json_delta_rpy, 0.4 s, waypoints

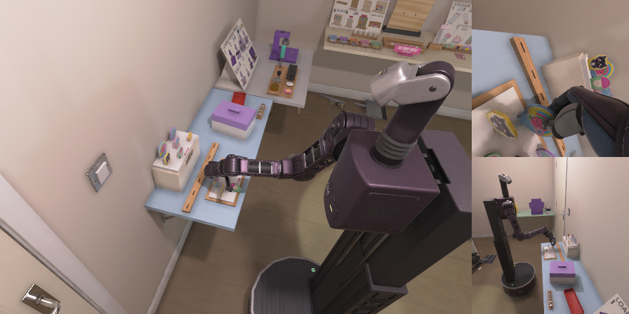R 473 -300 72, -11 -47 -87, 99 -9 -8, 0, tips 12 35 103, 19 45 105, 5 45 105, -8 36 47, -18 35 43. Base. Camera 357 442 1019, 3 -67 -74, -100 -9 4

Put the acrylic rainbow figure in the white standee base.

{"arm": {"position": {"x": -6.3, "y": 5.8, "z": -4.9}, "rotation": {"roll": -5.0, "pitch": -4.7, "yaw": 0.5}, "thumb": {"thumb_x": 4.4, "thumb_y": 31.9, "thumb_z": -19.9}, "index": {"index_x": -3.2, "index_y": -17.3, "index_z": -8.9}, "middle": {"middle_x": -1.6, "middle_y": -16.3, "middle_z": -10.0}, "ring": {"ring_x": -0.1, "ring_y": -0.8, "ring_z": 0.7}, "little": {"little_x": 0.2, "little_y": 0.1, "little_z": 0.1}}, "base": {"forward": 0.0, "left": -0.2, "turn_left": 0.0}}
